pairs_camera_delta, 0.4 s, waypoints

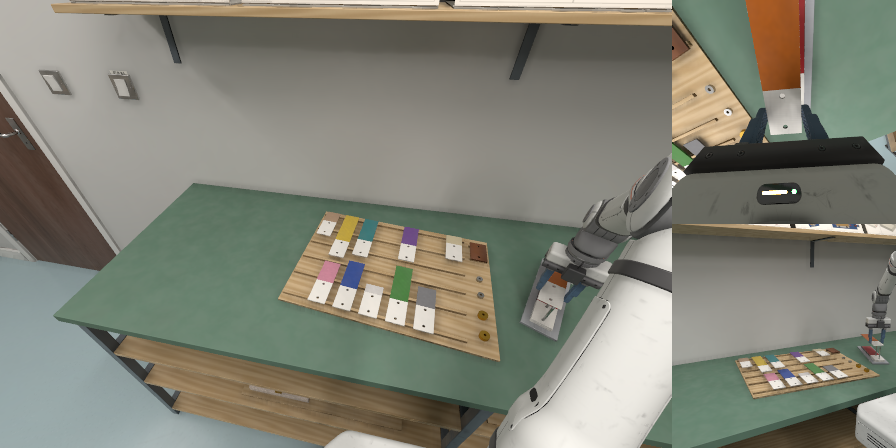R 537 164 711, 0 76 65, 78 41 -47, 49. Base. Camera 698, 0 -76 -65

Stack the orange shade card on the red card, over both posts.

position x=+15 y=+6 z=-4 rotation rx=+0.0 ry=+0.2 rz=-0.2 grip=-11
